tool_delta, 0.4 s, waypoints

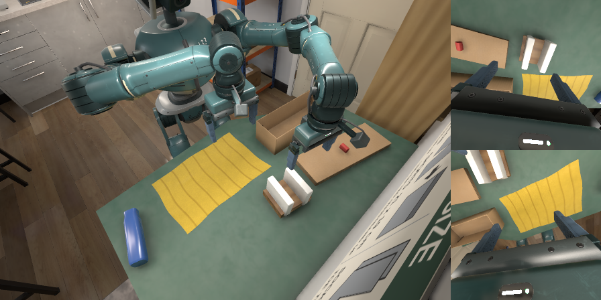R -18 424 399, 0 100 0, -88 0 -48, 110. L 181 484 340, -1 100 0, -88 -1 -47, 110. Base. Camera 700, -7 79 61, 100 9 0

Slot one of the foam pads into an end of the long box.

R501537518500500501470 L502499534501500500460 B500500500
